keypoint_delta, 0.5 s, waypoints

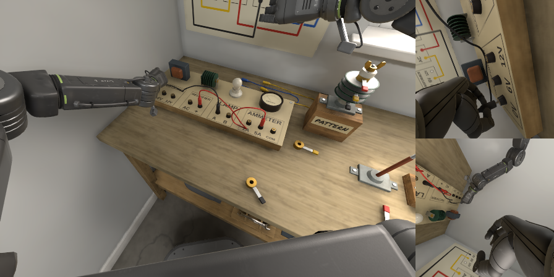R 155 158 461, -12 41 90, -99 0 -13, 14, tips 14 21 91, 14 58 91, 5 37 62, -8 34 56, -18 33 50. L -214 414 568, -61 48 63, -72 0 -69, 2, tips 15 -28 91, 15 -48 92, 5 -37 53, -8 -36 47, -18 -35 43. Base. Camera 483, 0 81 59, 100 0 0

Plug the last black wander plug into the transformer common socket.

R500500501504501500495501499t501499499i500500500m500500500r500500500l500501500 L494517496512502511505499504t503475483i506524478m500500500r500501500l501501501 B501500500
